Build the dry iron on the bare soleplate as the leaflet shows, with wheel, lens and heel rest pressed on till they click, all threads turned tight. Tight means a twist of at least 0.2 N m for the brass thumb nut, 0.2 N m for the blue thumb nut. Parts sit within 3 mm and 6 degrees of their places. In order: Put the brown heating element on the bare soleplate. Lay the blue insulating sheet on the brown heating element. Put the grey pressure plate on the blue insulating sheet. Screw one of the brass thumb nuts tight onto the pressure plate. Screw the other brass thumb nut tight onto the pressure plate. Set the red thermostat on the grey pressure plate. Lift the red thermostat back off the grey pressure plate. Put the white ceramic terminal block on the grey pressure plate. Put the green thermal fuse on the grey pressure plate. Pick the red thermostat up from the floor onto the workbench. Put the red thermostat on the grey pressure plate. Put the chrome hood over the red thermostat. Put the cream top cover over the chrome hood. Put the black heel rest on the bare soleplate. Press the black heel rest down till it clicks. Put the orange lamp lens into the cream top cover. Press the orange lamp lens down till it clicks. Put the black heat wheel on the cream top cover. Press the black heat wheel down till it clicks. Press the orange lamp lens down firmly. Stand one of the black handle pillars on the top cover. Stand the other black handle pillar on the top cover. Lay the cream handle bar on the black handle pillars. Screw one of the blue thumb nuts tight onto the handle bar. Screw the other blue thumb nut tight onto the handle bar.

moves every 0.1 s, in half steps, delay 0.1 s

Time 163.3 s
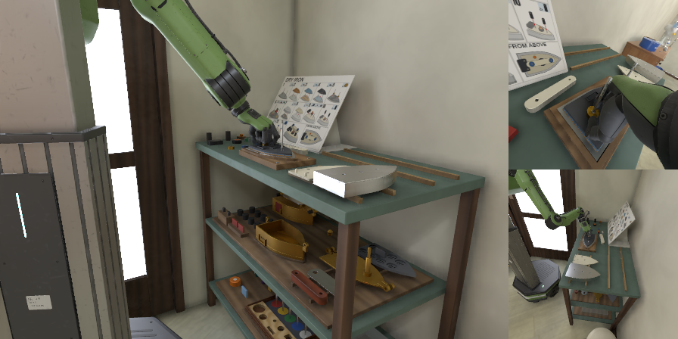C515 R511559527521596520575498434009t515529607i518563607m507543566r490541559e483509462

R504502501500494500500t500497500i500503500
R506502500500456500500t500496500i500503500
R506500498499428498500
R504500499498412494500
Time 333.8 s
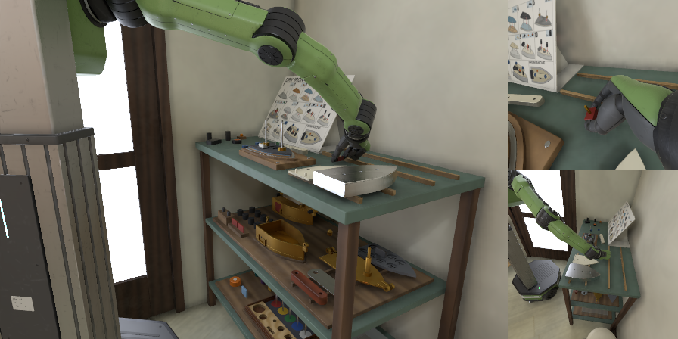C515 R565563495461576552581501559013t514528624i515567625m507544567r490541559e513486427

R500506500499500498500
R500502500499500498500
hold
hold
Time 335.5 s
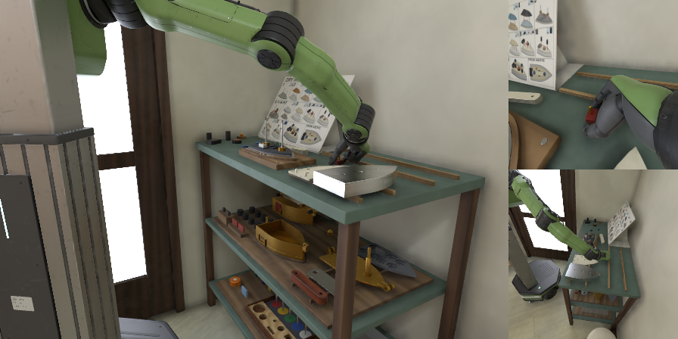C515 R565564495462577552580500560026t515518624i515574625m506544574r490540566e513486427

Rt499501500
Rt499502500
R498498501500500500500
R497494499501498502500t499502500
R497490499
R500484500499496503500
R501480502499494504500t501501500
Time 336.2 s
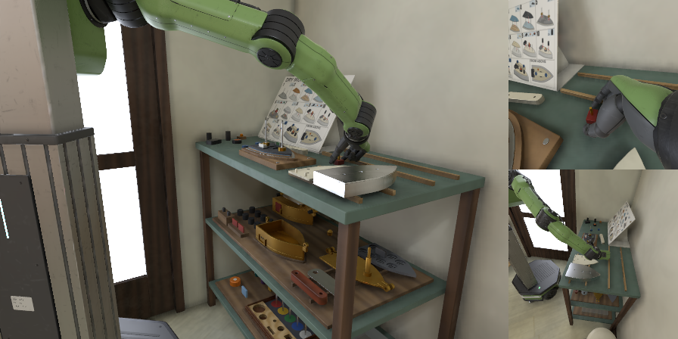C515 R565562495460576551579501561024t514519624i515574625m506544574r490540566e514485428

R503474501500494506500
R503470501500494506500
R502466499500492506500
R500472500502494506500
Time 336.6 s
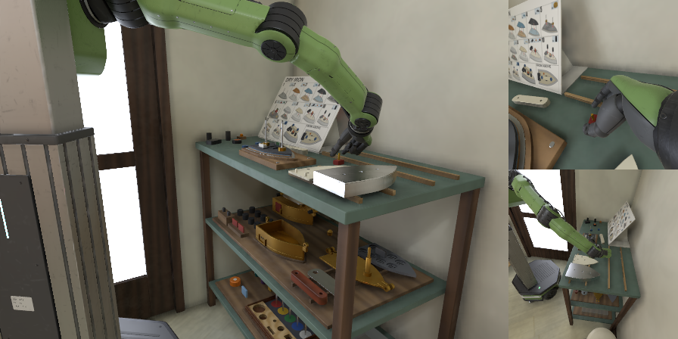C515 R566557495455575549576504564024t515520624i515574625m506544574r490540566e515482429

R500484500
hold
R498498501500500500500
hold
R498484501500494500500t500503500i500497500
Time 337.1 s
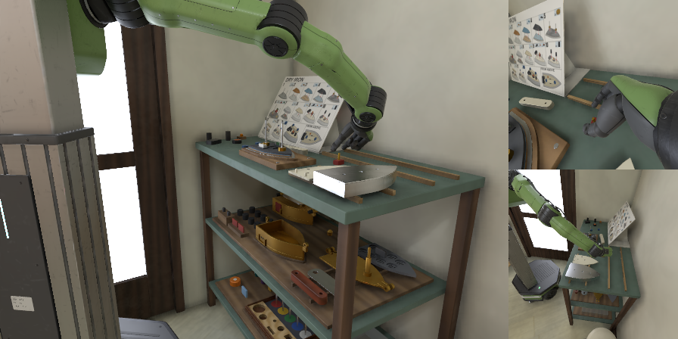C515 R566554495452573548575505566024t515520624i515574625m506544574r490540566e516480430

R501454502500482500500t501510498i501490498m500500498r500500498
R503440503500478500500t500504499i500495499m500500501r500500501
R501446502500480500500t499497500i499502500m500500501r500500501
R498464501500486500500t499494501i499506501
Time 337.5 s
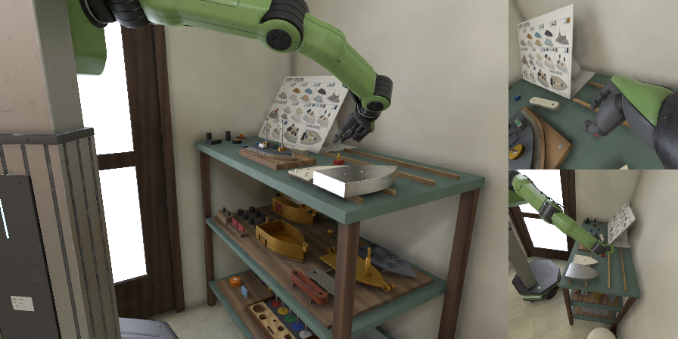C515 R566545496447573542567505574014t516526623i516567624m506543573r490540565e517475434

R498482501
hold
hold
hold
hold
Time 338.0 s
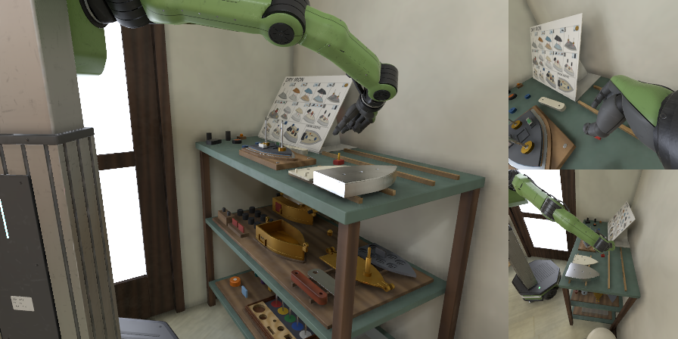C515 R565541496445573540563505577022t515521624i515573625m506544574r490540566e518474435

R497496499
R499484498e500484500
R500472500e500474500
R498472501e500472500
R498482501
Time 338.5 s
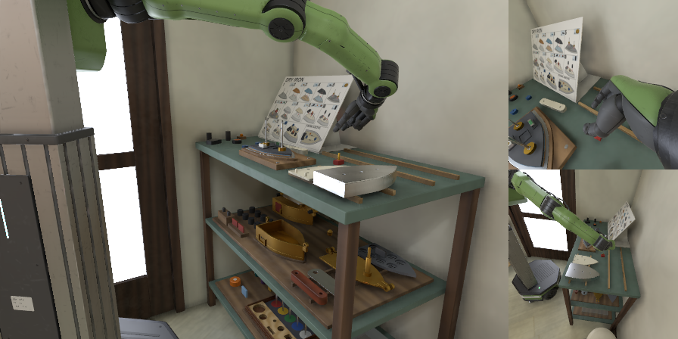C515 R566537495445573540563505577022t515521624i515573625m506544574r490540566e518469435

hold
hold
hold
hold
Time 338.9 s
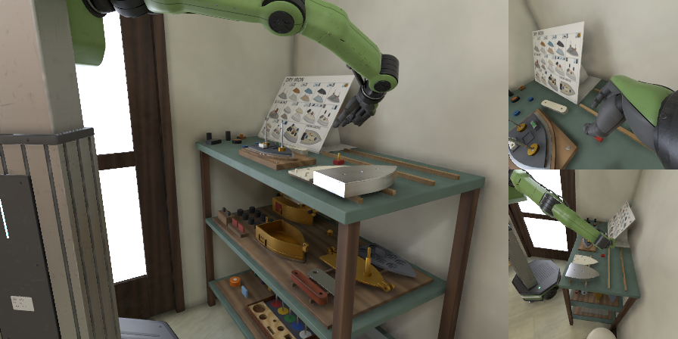C515 R565536495445573540563505577022t515521624i515573625m506544574r490540566e518469435

R501520504489504493500
R504542507477506486500
R502546506474506483500
R501540502478504484500
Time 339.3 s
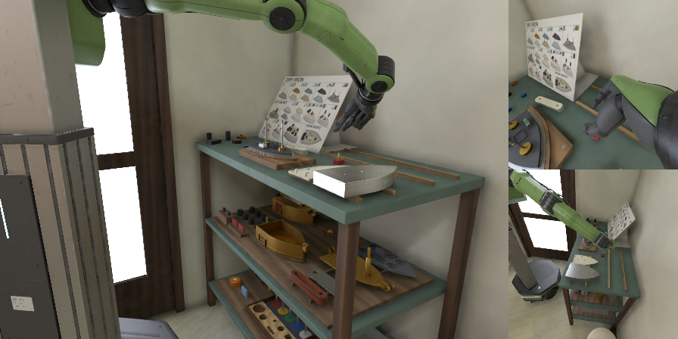C515 R566542496450580533566509575022t515521624i515573625m506544574r490540566e518465436

R498534501483502486500
R497526499486502490500
R497514499
hold
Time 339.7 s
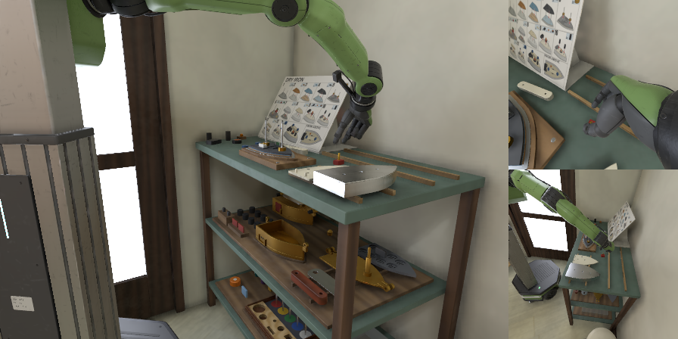C515 R566549496458587524568512572022t515521624i515573625m506544574r490540566e519463438

R500500500
hold
R500502500499500498500
R498510501499504496500
R498520501496508495500
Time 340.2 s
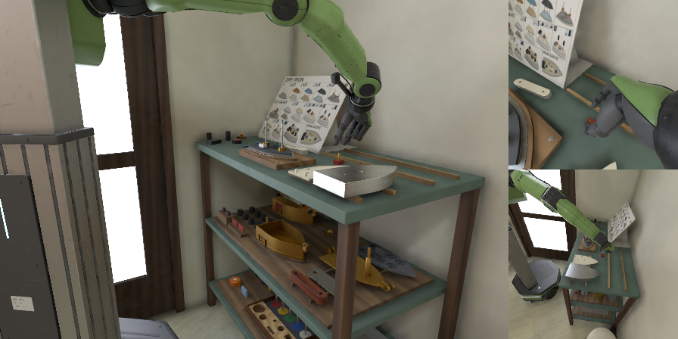C515 R566550496460588524569512572022t515521624i515573625m506544574r490540566e519463438

R497522499496508493500
R497522499498506492500
R497530499498508488500
R496538499499512484500
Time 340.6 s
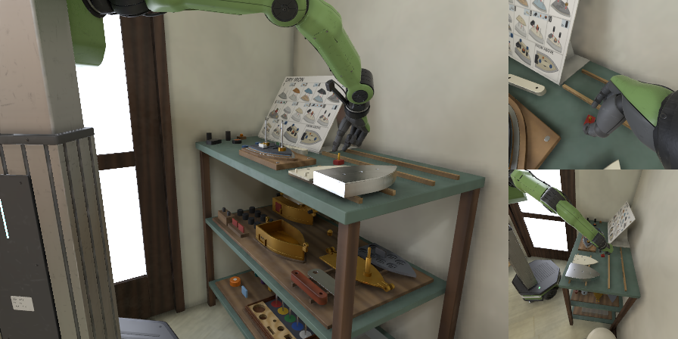C515 R566556495467591524573509567022t515521624i515573625m506544574r490540566e519465436

R496538499501512483500
R496532499501510483500
R496520499501508489500
R498510501503504495500
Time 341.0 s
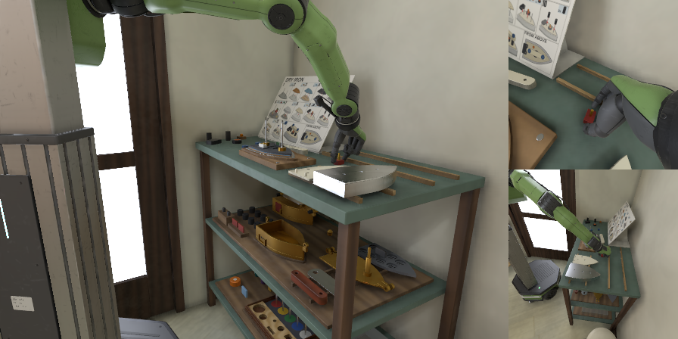C515 R566563495479594527579501561022t515521624i515573625m506544574r490540566e517469432

R500504500
R499502498499500498500
hold
Rt500504500i500496500
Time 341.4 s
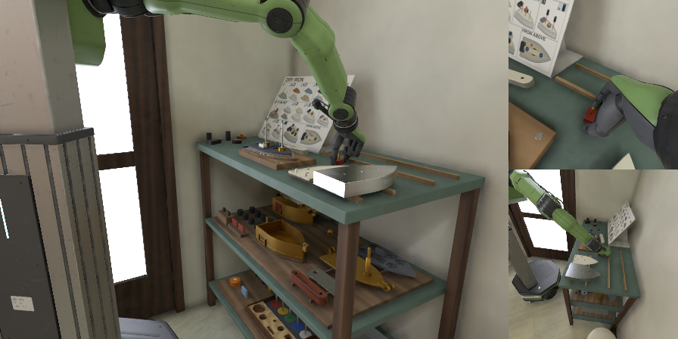C515 R566564495480594527579499561022t515521624i515573625m506544574r490540566e517470431

Rt500505500
Rt500505500i500496500
Rt500504500i500495500
Rt500503500
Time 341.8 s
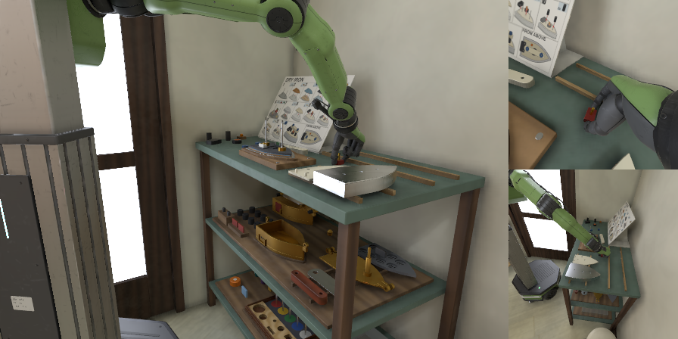C515 R566564495480594527579499561015t515526624i515568625m506543574r490540566e517470431

Rt500503500i500495500
Rt500501500i500498500
Rt501506498i501494498m500500498r500500498
Rt501508498i501492498m500500497r500500497
Rm500500497
Rt501509498i501492498m500500497r500500497
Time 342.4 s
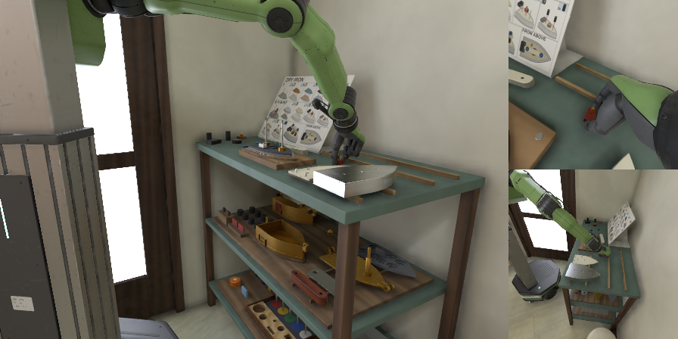C515 R566564495480594527579499561013t515527624i516566625m506544572r490540564e517470431

Rm500500497r500500497
Rm500500497
Rm500500497r500500497
R500498500
R500494500501498502500m500500497r500501497
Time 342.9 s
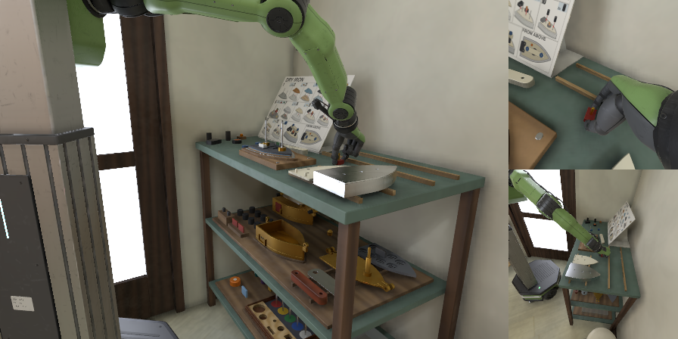C515 R566564495480594527579499561012t515527624i516566625m506544567r490540560e517470431

R501482502499496509500
R503470501498492515500m500500497r500501498
R505460503499488517500
R504456501501486516500
